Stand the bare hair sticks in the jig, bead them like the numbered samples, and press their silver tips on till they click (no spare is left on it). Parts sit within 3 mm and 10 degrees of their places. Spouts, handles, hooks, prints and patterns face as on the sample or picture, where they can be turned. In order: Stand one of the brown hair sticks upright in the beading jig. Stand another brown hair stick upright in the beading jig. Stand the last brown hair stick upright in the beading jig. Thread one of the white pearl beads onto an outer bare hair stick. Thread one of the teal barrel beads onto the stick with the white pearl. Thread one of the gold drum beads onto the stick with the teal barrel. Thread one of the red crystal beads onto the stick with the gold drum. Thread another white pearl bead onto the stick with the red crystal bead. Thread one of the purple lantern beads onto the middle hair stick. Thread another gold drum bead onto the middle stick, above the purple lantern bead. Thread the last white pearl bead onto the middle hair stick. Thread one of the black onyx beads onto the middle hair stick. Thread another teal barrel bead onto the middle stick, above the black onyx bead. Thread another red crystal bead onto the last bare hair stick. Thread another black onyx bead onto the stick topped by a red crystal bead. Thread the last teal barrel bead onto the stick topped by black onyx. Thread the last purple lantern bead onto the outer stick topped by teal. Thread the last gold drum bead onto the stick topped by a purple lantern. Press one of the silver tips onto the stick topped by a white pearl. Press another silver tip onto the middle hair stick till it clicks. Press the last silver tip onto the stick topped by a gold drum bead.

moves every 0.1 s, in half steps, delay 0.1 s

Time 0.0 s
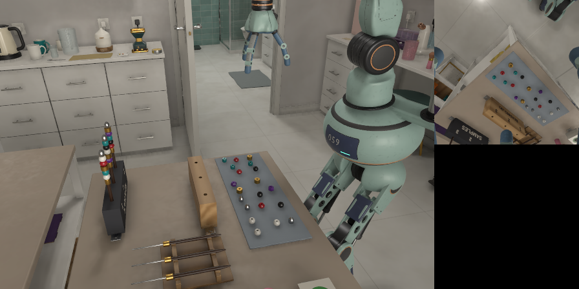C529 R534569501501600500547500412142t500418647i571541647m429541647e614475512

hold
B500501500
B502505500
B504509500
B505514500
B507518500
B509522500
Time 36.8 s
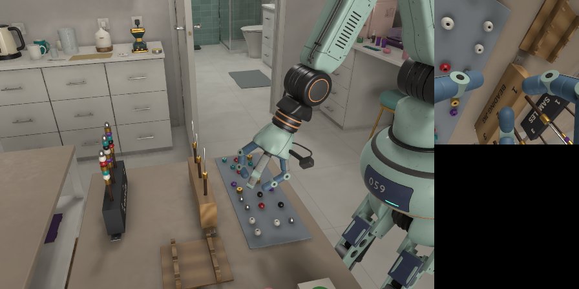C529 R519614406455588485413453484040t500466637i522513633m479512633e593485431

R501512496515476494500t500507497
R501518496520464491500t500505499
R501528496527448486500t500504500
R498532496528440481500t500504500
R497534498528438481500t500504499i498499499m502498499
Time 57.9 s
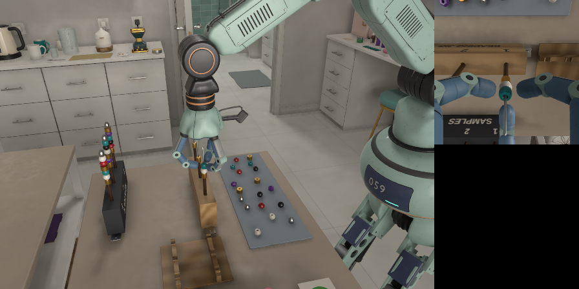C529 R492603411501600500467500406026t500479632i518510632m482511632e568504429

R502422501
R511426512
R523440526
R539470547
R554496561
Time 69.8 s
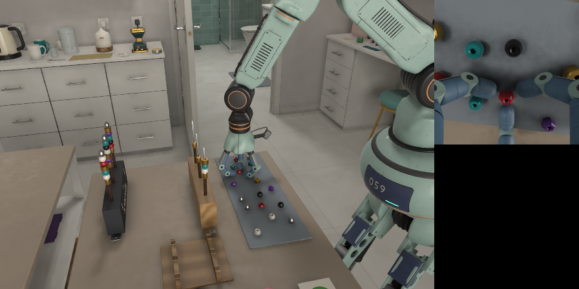C529 R516642459501600500485500401026t500479632i518510632m482510632e563507449

Rt500505501i496498501m504498501
hold
Ri496498500
Rt500504500i496498500m504498500
Rt500504500i496498500m504498500
Rt500501500i500500501m502499500
Rt500500499i497499498m503498498
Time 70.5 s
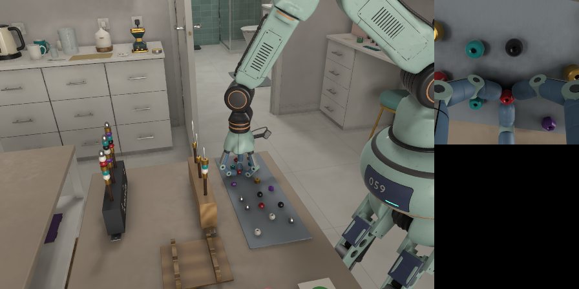C529 R516642459500600500485500401014t500486633i513507633m487508633e563507449

Rt500502497i494497496m506497496
Rt500505496i492496494m508496494
Ri493496495m507496495
R500496500
R498484499t500504498
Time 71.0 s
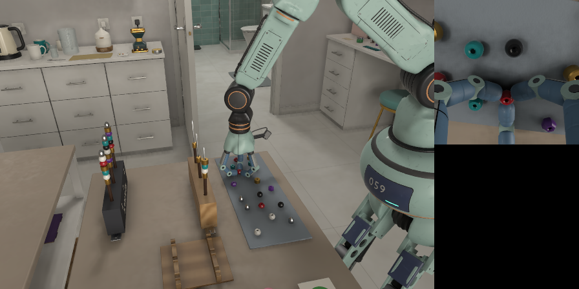C529 R516642459501600500485500401012t500486631i512507631m488507631e563507449

R497466495
R494444488
R489424476500502500500
R481406459500506500500
R476394450500510500500
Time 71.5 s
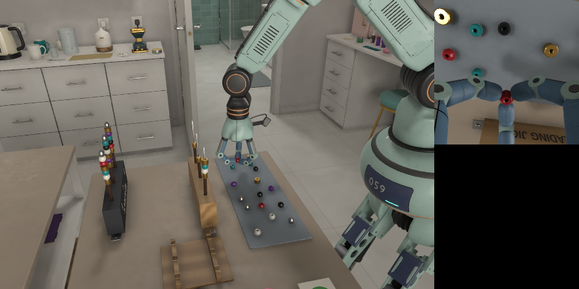C529 R514627455500600500484500401012t500486631i512507631m488507631e569500447

R475390444498512499500
R472392439498512499500
R465396429498512499500
R459414416500512500500
R454430404500512500500
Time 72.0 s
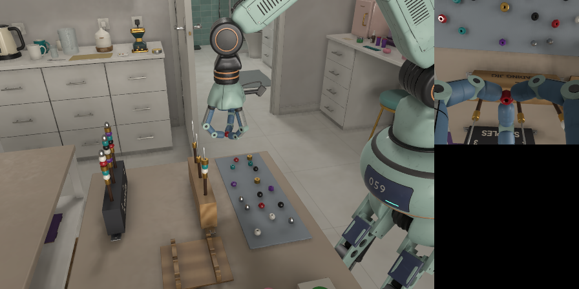C529 R505598438500600500473500404012t500486631i512507631m488507631e580491441

R450450399498508499500
R450470402498504499500
R460486419
R474494446
R487498472
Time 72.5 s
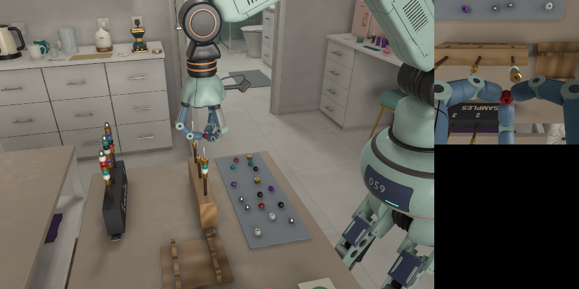C529 R493588413501600501467501405012t500486631i512507631m488507631e574498432

R495500491
R498500499
hold
hold
R502502501
R503504502
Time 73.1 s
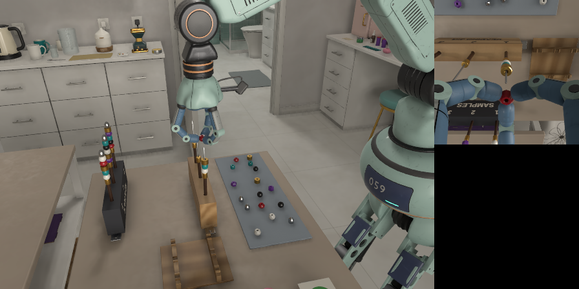C529 R492588411501600500468500405012t500486631i512507631m488507631e573499430

R503506502
R503510502
R502510501
R500510500
R498512499
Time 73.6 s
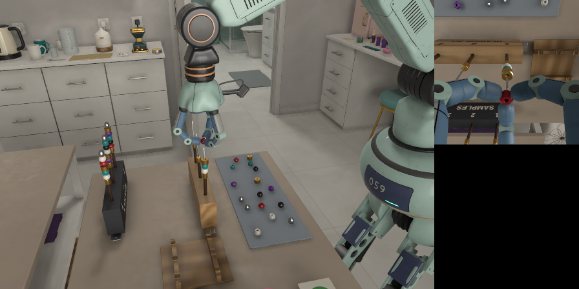C529 R493590411501600500468500405012t500486631i512507631m488507631e573499431

R500512500
R501510498
R500510500
R500510500
R500512500i494495496
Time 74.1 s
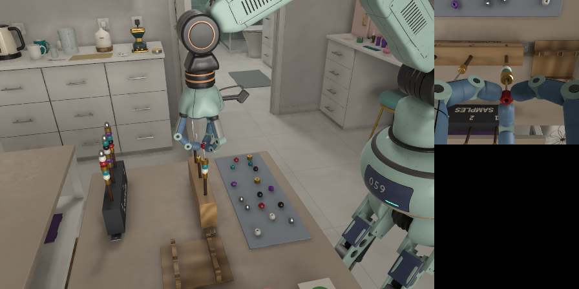C529 R493593411501600500468500405012t500486631i512507631m488507631e572500430

R498512499
R498510499
R497510500
R497512500i493496496m506497497
R500512500
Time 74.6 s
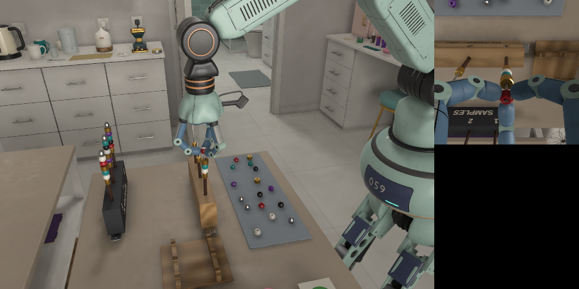C529 R492596411501600500468500405012t500486632i513506631m488507631e571501430

R501510498
R500510500
R500510500
R500506500
R500502500
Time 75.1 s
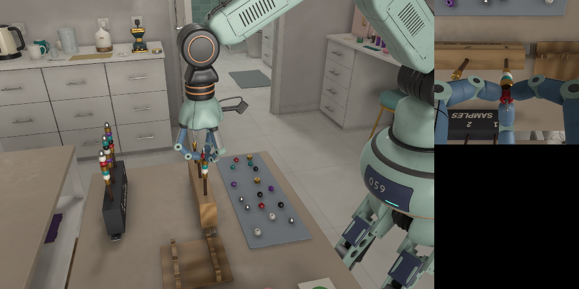C529 R492599411501600500468500405012t500486632i513506632m488507632e570502430

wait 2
Rt500503498i495497497m504498498
R500502500t500501499i498499499m501499499
R500504500t500499500i501501500m499501500
Rt500497500i503502500m497502500
R500498500t500495500i504502500m496502500
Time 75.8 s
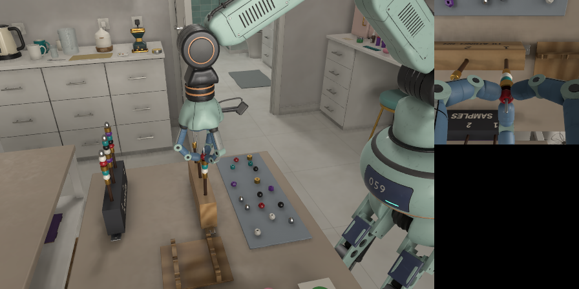C529 R492600411501600500468500405014t500485632i513507632m487507632e570502430

R500494500
R500484500i503502500m497502500
R503474500
R507460498
R513454493t500499501i500501501m499501501
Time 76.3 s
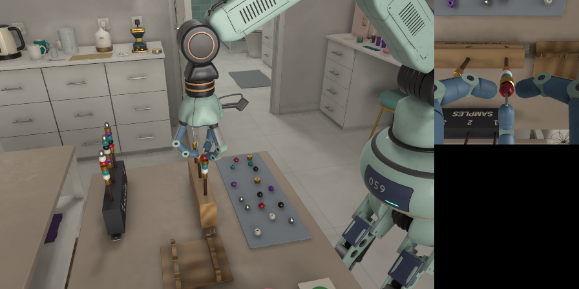C529 R493596411501600500468500405024t500480632i518509632m483510632e571501430

R527476486
R537508479
R547544473500500500500
R554570471
R558588469
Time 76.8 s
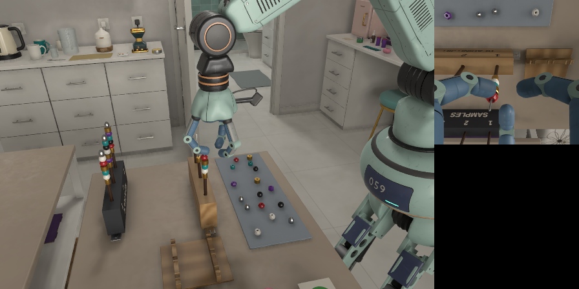C529 R501595407500600500467500405026t500479633i518510633m482511633e577496429

R559598468
R559602468
R556602471
R547596476
R535586482
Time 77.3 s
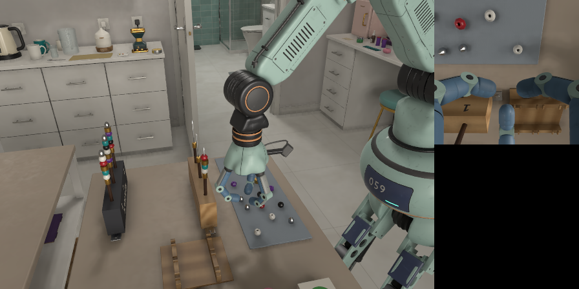C529 R517622398500600500467501405026t500479633i518510633m482511633e576499422

R519562489
R508538496
R503518500
hold
hold
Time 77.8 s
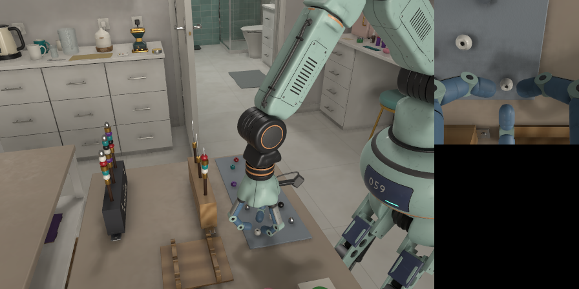C529 R522637395500600500467500405026t500479633i518510633m482511633e571506418

hold
R500510500
R500522500
R500526500
R500520500
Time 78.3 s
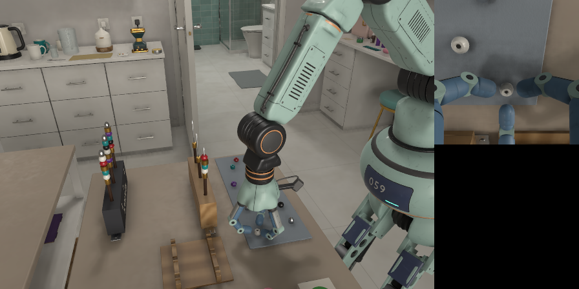C529 R522640395500600500467500405026t500479633i518510633m482511633e570507418

R500512500
R500506500
R500504500
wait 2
Rt500505500i496498500m504497500
hold
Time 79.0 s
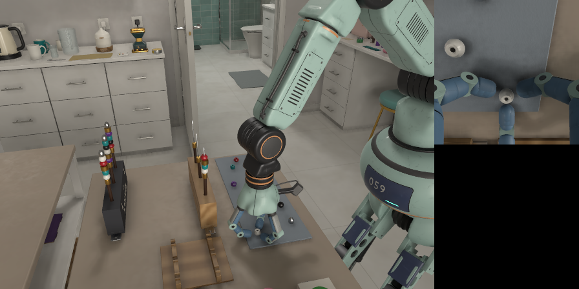C529 R522642395500600500467500405026t500479633i518510633m482510633e568509417

Rt500505500i496498500m504497500
Rt500504500i496498500m504498500
Rt500504500i496498500m504498500
Ri496498500m504498500
Rt500500499i499499499m501500499
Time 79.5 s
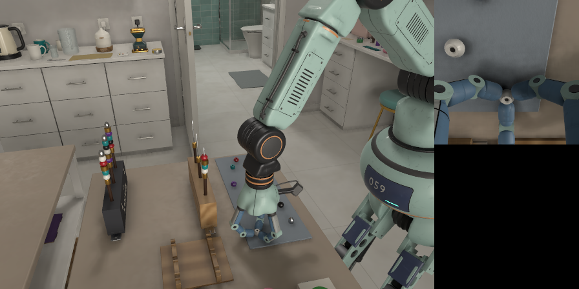C529 R522642395500600500467500405012t500486633i512507633m488507633e568509417

Rt500502498i496498497m504498497
Rt500504497i493496495m507496495
Rt500505497i493496495m507496495
R500496500
R500486500
R496466502
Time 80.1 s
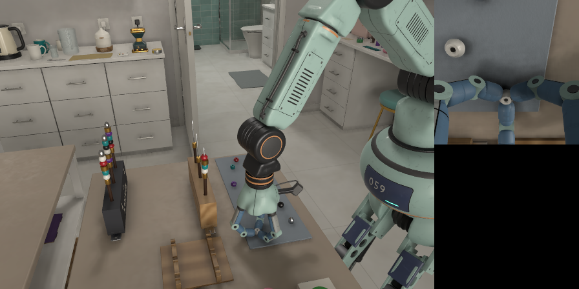C529 R522642395500600500467500405010t500486632i511507631m489506631e568509417

R491446505i494496496
R480426512
R468406518
R459392523
R456388524
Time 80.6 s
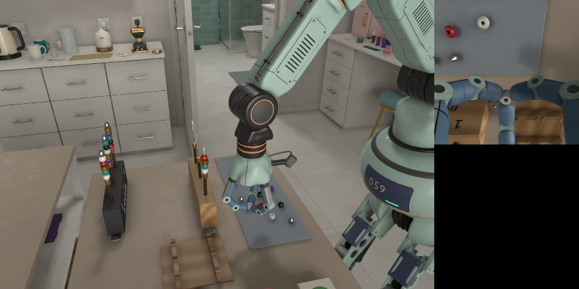C529 R517622398500600500468500405010t500486632i511506631m489506631e574501422

R449388526
R442392531
R437406534
R429426538
R437452534
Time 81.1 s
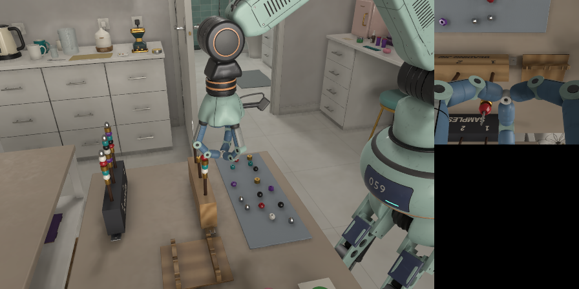C529 R501593407500600500468500405010t500486632i511506631m489506631e578495429

R453474524
R474490513
hold
hold
hold
R500502497
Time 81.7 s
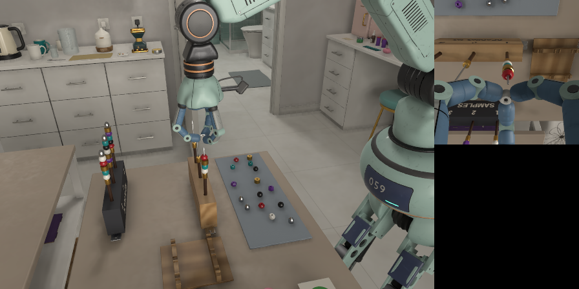C529 R492588411501600500468500405010t500486632i511506631m489506631e573499431

R501504496
R502508497
R501510498m505496497
R500510500
R500510500
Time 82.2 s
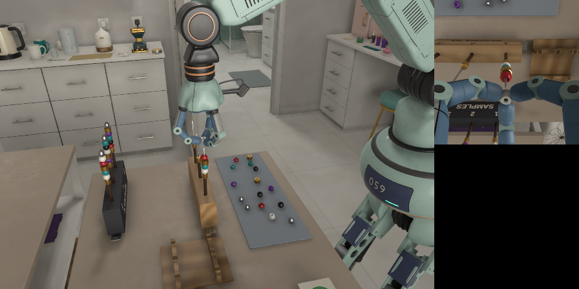C529 R493589411500600500467500405010t500486632i511506631m489506631e573499430

R500510500
R500512500
R500512500
R500510500
R500510500
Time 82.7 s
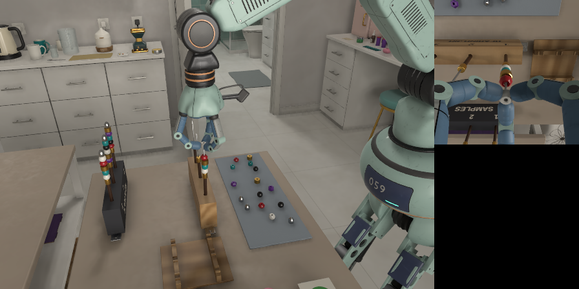C529 R493592411500600500467500405010t500486632i511506631m489506632e572500430

R499508502
R497506500
R497506500
R500508500t500505497i495495497m506496496
R500508500
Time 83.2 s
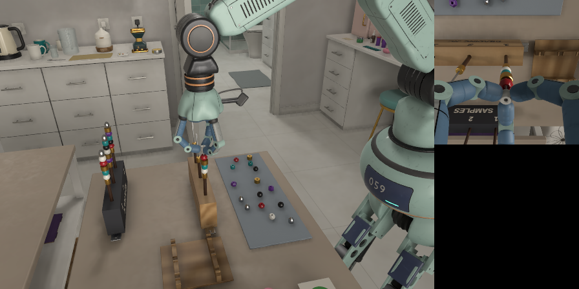C529 R492595411500600500467500405010t500486632i511506631m489506632e571501430

R500506500
R500506500
hold
hold
hold
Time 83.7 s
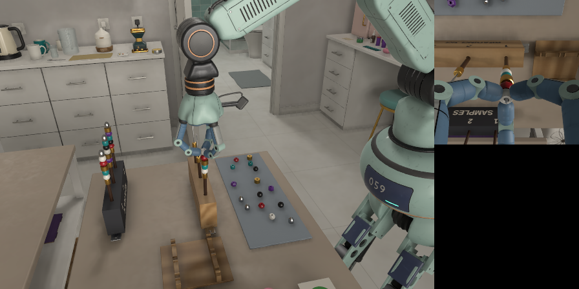C529 R492596411500600500467500405010t500486632i512506632m489505632e571501430

hold
hold
R500502500t500503498i496498497m503498498
Rt500501500i499500500m501500500
R500502500t500498500i502501500m498501500
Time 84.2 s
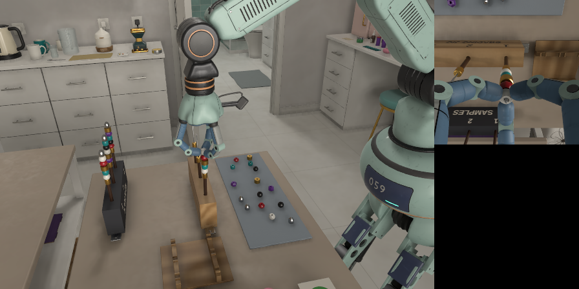C529 R492596411500600500467500405011t500486632i512506632m489506632e571501430

R500502500t500496500i504502500m497502500
R500500500t500493500i506503500m494503500
R500494500i505503500m494503500
R502484504t500497500m496503500
R506476512
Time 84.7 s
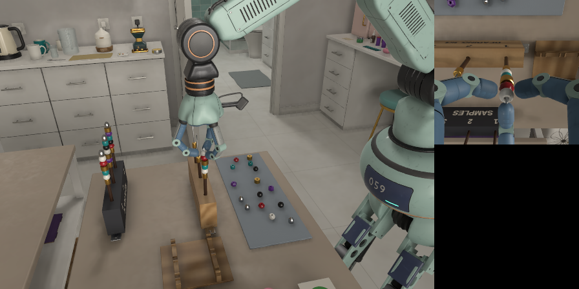C529 R492596411500600500467500405023t500480632i517509632m483509632e571501430

R518476535
R534480560
R548490584
R557502599
R555520595
